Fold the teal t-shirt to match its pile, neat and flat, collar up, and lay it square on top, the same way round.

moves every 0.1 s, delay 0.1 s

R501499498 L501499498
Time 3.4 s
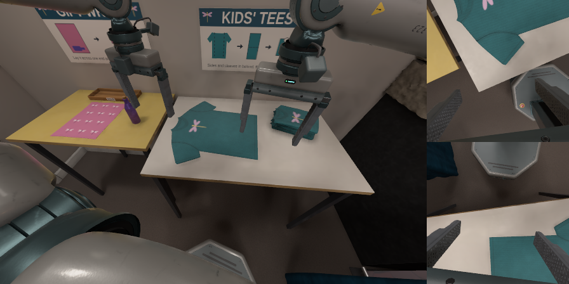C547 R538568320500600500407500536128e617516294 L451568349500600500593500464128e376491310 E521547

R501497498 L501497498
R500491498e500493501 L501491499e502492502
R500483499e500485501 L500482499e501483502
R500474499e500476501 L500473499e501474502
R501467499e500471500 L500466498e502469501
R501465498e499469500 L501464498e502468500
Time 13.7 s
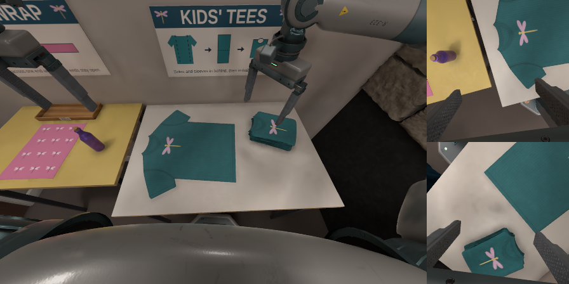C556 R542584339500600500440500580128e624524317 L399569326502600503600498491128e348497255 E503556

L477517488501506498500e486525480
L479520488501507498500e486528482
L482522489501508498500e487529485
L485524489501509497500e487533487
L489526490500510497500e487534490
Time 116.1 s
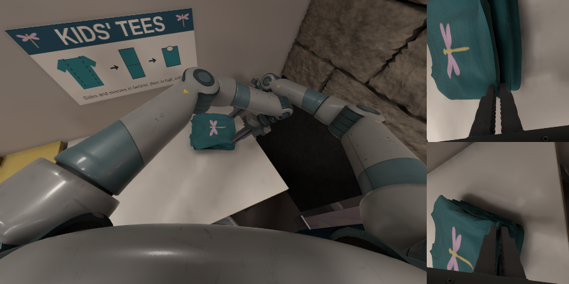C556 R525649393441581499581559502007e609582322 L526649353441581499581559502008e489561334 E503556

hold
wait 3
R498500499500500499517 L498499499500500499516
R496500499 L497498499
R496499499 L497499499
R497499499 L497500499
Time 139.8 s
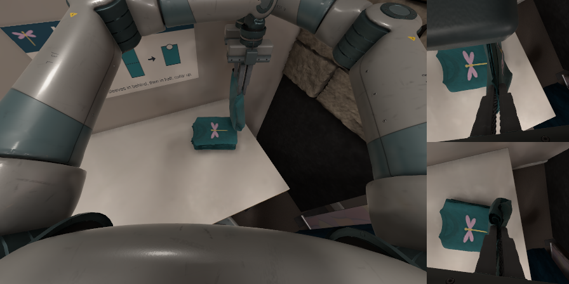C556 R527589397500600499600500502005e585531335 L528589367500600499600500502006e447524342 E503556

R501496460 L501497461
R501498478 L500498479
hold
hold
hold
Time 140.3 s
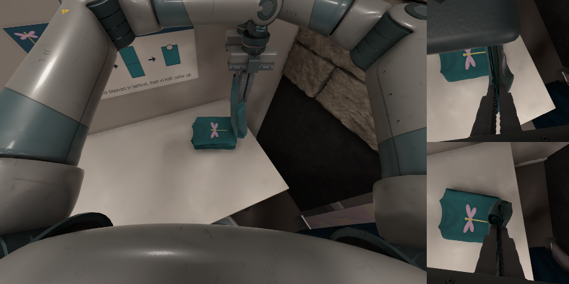C556 R527589387500600500600500502005e593531334 L528589357500600500600500502006e444522344 E503556

R499498498
hold
hold
hold
hold
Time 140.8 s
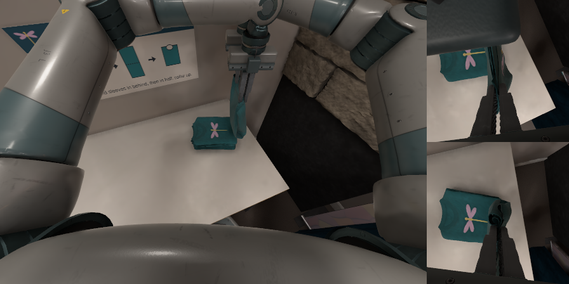C556 R527589387500600500600500502005e593531333 L528588357500600500600500502006e444522343 E503556

hold
R499499499
R499499499
hold
hold
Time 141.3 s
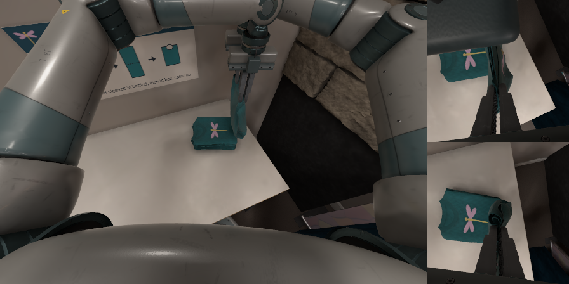C556 R527589387500600500600500502005e593531333 L528589357500600500600500502006e444522343 E503556

hold
R490498499500500504500 L491498498500500504500
R481496498500500508500 L482497497500500509500
R470494497500500513500 L471495497500500514500
R464493496500500516500 L463494496500500517500
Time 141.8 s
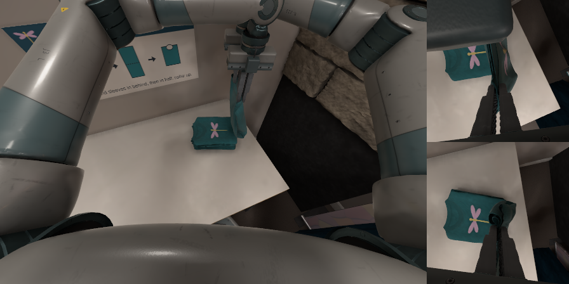C556 R524588387495600500600505502005e593531333 L525588357495600500600505502006e444522343 E503556

R458493496500500519500 L458493496499500519500e505487496
R455492496500500521500 L455492495499500521500e506479493
R453492496499500522500 L453491496499500522500e509466488
R453490496499500523500 L453490495500500522500e512460485
R455490496500500522500 L454490496500500521500e513461484
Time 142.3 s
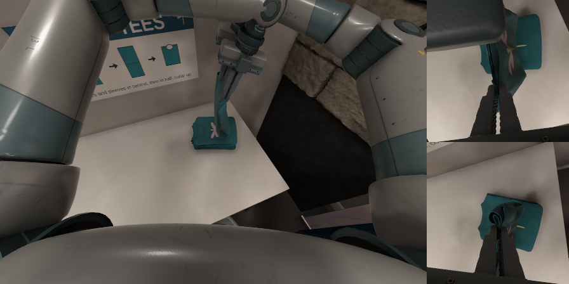C556 R507586386469595499595531502005e593537334 L508586356469595500595531502006e446514341 E503556

R457490496500500521500 L457490495500500520500e514467485
R462491496500501518500 L462491496499500518500e515472486
R468492492500501515500 L468492492499499515500e515475486
R479495467500500510500 L479495467499499510500e510475486
R490497442 L490497442
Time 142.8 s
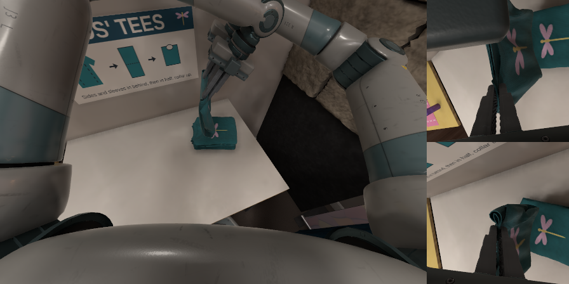C556 R492583384446584499584554501005e594545335 L493583354446584499584554502006e451499334 E503556

R497498460 L496498460500500502500
R499498502 L498498502
R499499547 L498499547
R497502571 L497501571e507524512
R496502577 L496501577e512525511
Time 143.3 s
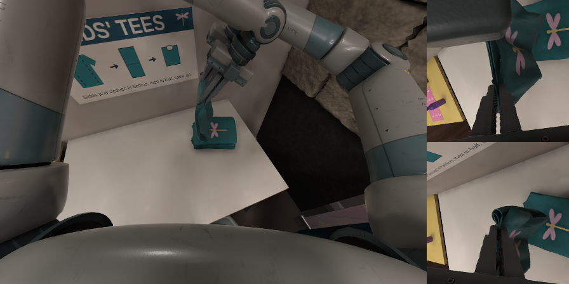C556 R490582382443582498582557502005e596547335 L491582352443582499582557502006e451496333 E503556

R498499557 L497499557
R500496511 L499497511
R501496466 L500497466
R503497436 L502497436e492483492
R503498424 L502498425e494480490
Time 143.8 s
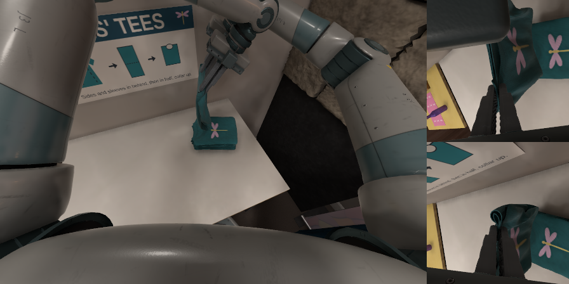C556 R490582392444583499583556502005e587546336 L491582361444583499583556502006e454500333 E503556

R502499424 L501499425
R501501457 L500500458
R499500503 L498500504
R498500545 L498500546
R496500568 L497500568
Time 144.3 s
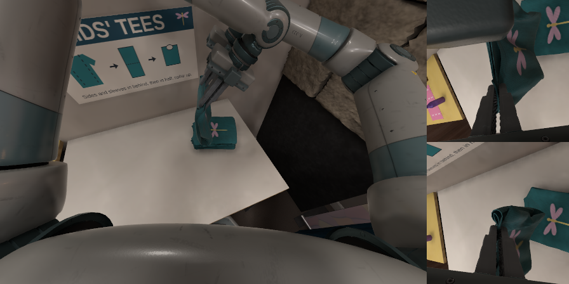C556 R490582376444583499582557502005e599547334 L491582345443582500582557502006e451494332 E503556

R496500575 L496500574e510525512
R497499563 L496499563e512521509
R499498521 L498498522e506507503
R501498475 L500498476
R502498441 L501497441
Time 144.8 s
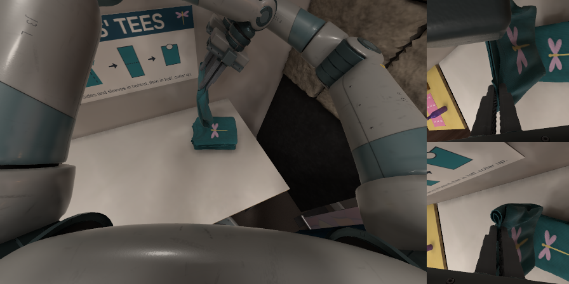C556 R490583397444583498583556502005e584546336 L491583366444583498583556502006e454501334 E503556

R503497425 L502497426
R502498422 L501498423e497482490
R501500448 L500499450
R499500494 L498500495
R498500538 L498500538
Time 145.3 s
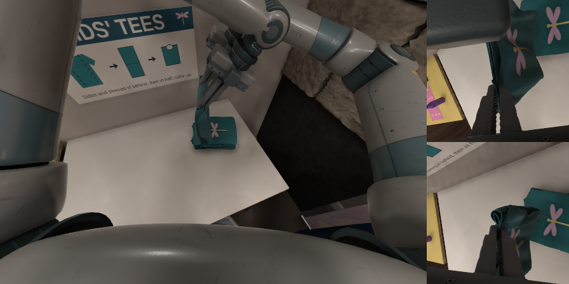C556 R490582373444583500583556502005e600547333 L491582342443582500582557502006e451494332 E503556

R497500565 L497501565
R496500574 L496500574e509524512
R497499569 L496499570e513523510
R499497530 L498497531
R500498484 L499498484
